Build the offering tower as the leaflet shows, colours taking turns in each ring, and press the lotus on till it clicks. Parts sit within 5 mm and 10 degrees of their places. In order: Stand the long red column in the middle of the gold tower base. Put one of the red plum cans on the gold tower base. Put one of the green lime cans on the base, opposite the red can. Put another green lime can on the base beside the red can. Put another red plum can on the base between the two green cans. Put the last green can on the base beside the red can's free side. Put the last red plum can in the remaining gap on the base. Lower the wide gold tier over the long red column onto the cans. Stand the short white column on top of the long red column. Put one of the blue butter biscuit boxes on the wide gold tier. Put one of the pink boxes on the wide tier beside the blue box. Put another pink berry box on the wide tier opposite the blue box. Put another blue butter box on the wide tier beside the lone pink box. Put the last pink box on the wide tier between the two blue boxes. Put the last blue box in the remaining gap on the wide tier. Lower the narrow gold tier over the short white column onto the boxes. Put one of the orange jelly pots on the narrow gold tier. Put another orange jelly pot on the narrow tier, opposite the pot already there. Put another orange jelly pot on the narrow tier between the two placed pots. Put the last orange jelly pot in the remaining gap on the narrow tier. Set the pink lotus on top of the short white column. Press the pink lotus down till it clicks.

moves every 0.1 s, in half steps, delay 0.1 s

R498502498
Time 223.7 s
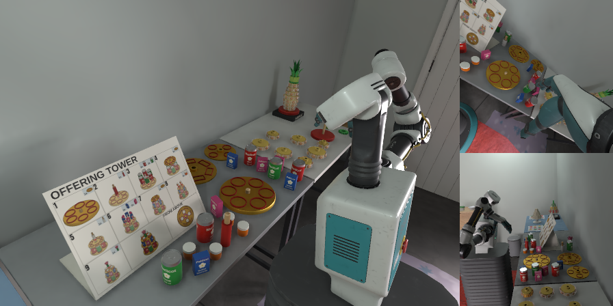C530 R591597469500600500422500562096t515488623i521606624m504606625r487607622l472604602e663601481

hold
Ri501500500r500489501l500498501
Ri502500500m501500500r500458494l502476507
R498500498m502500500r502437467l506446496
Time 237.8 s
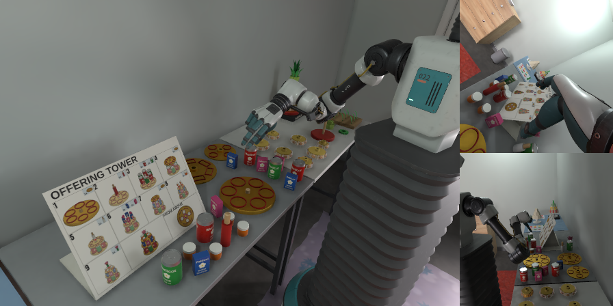C530 R525610458455588488456466417096t515488623i524605624m506606625r490540566l478539559e603609540

R518540524502532460500
R518534522501530464500
R518530520501528468500
R518526520501526472500
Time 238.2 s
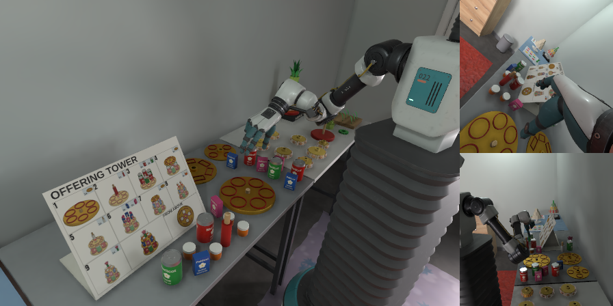C530 R528618464477597495433481428096t515488623i524605624m506606625r490540566l478539559e603610538

R517522516502524476500
R515518513502522478500
R515516511502518482500
R513512509501514486500
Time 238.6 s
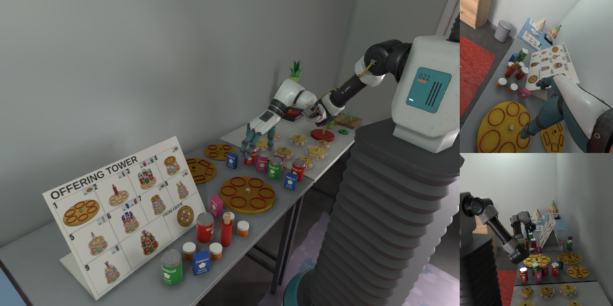C530 R532622467493600498421493439096t515488623i524605624m506606625r490540566l478539559e603611536

R511510507503512490500
R508508505503510492500
R506506501501506494500
hold
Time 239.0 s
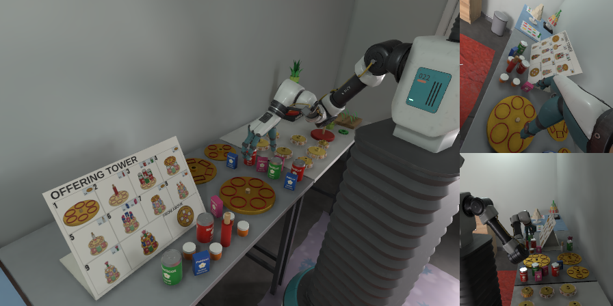C530 R533623469499600500416499445096t515488623i524605624m506606625r490540566l478539559e603612535

R504502498
hold
hold
hold
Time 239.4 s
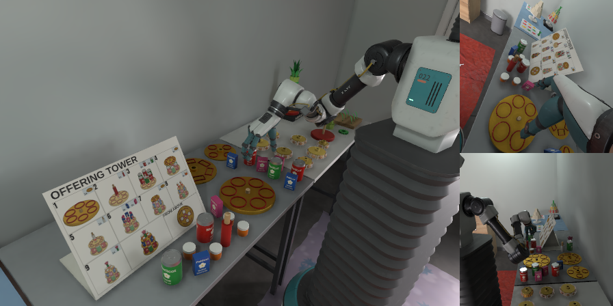C530 R533624469500600499416500446096t515488623i524605624m506606625r490540566l478539559e603611536

hold
hold
R505502494
hold
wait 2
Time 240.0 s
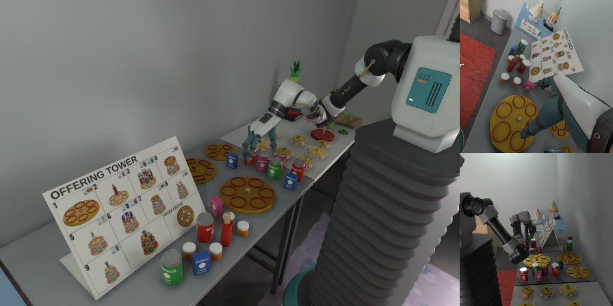C530 R534624469500600499416500446096t515488623i524605624m506606625r490540566l478539559e603612535

R496504484t500502501i500497501m500498500
R487508467502498500500t500512501i500485501m500488500
R472512439502496500500t500511501m500488500
R462516418502494500500t500513501i500490500m500488500
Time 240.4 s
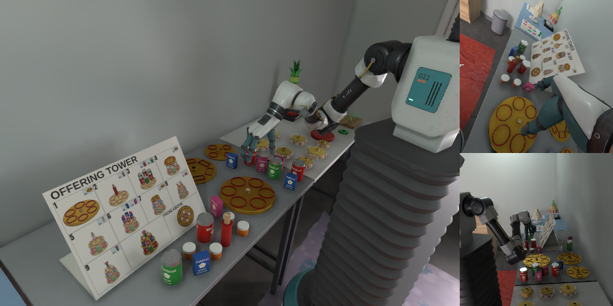C530 R531625464500600500417500445081t515498624i524592626m506596625r490540566l478539559e604620520

R455518403500492502500t500512500i500490500m500488500
R452520395500490502500t500512500i500489500m500488500
R450520393502490502500t500511500i500490500m500488500
R448522393502492502500t500508500i500497500m500496500
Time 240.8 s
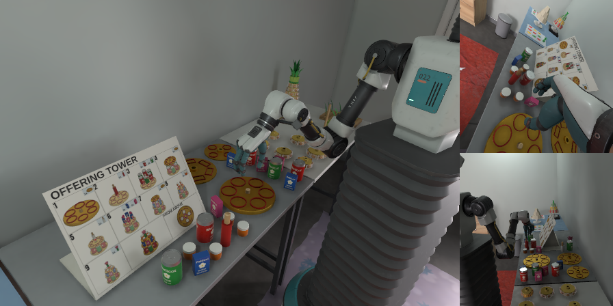C530 R521628445500600500420500440054t515512625i524580626m506581625r490540566l478539559e601623488

R448524393500492502500t500500499i500498500m500498500
R448526393500492502500t500499500i500498500m500499500
R453528401500492502500t501518497i499489498m500489497r500500498l501501499
R456530411500492502500t500502500i500499500m500498500r500501500l501500500
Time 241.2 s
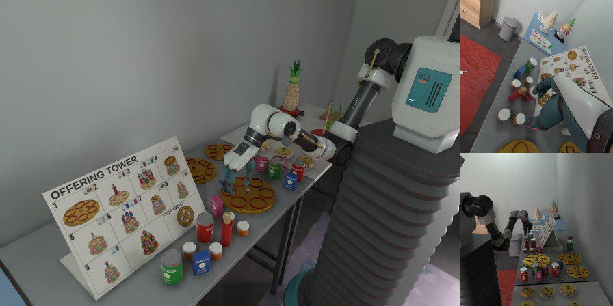C530 R511633425500600501423501436042t515518624i523575625m506576625r490540566l479539559e596617468

R470532439t500498500r500500501
R483532466r500500501l500500501
R495526487
hold
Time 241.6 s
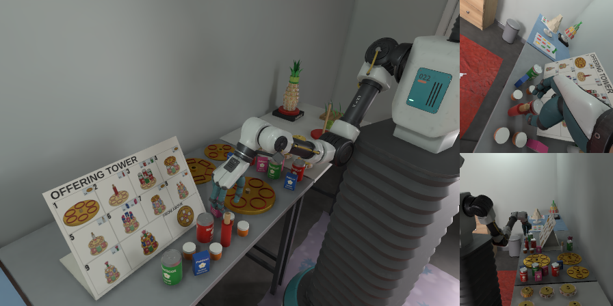C530 R507639417500600501425500434045t515516624i524577626m506577625r490540566l479539560e594614463

R502504500500500500500
hold
hold
R504524500
R504548500
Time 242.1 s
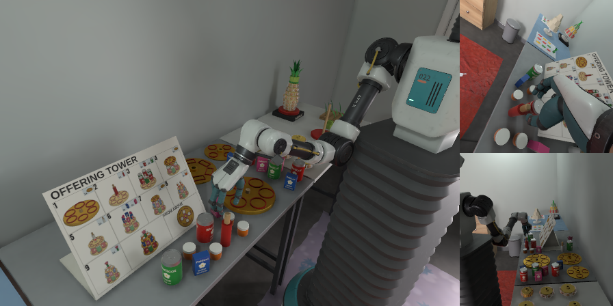C530 R507640417500600501425500434046t515516624i524577626m506577625r490540566l479539560e594614464

R504566502500498500500
R502560504
R504556504
R504550500
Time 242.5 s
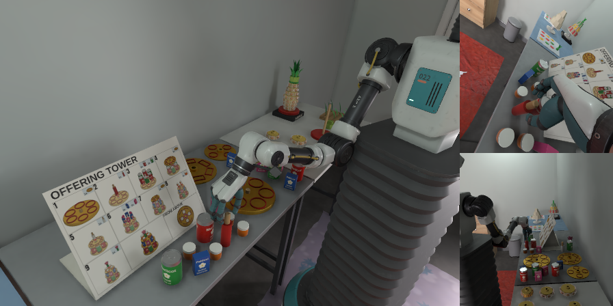C530 R507651417500600501426501433046t515516624i524577626m506577625r490540566l479539560e596616466

R504544498
R502540498
R502526500
hold
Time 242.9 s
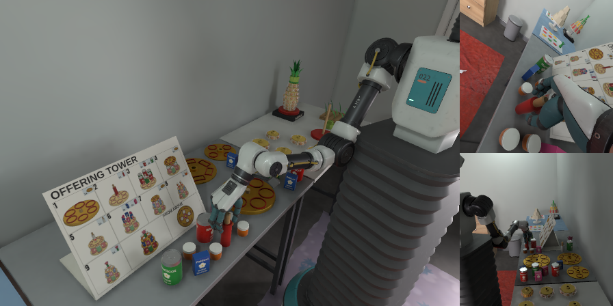C530 R507658417500600501426501433046t515516624i524577626m506577625r490540566l479539560e596616466

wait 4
R504500500
hold
hold
hold
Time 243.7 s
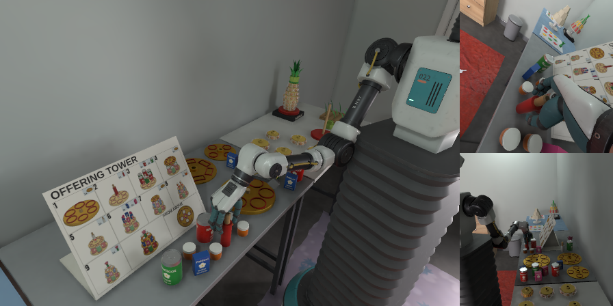C530 R507659417500600500426500433046t515516624i524577626m506577625r490540566l479539560e596616467

Rt500505500i500494500m500495500
hold
Rt500505500i500494500m500495500
Rt500504500i500494500m500495500
Rt500503500i500494500m500495500
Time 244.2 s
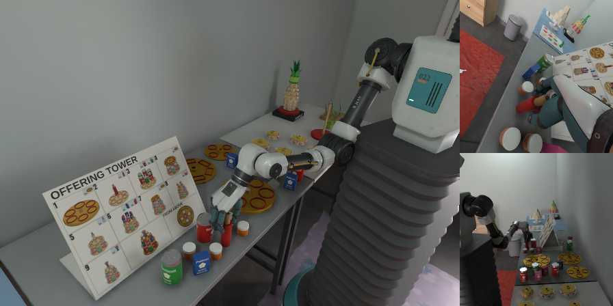C530 R507659417500600500426500433034t515521624i524570626m506572625r490540566l479539560e596616467

Rt500503500i500493500m500495500
Rt500504500i500498500m500495500
Rt500499500m500495500
Rm500495500
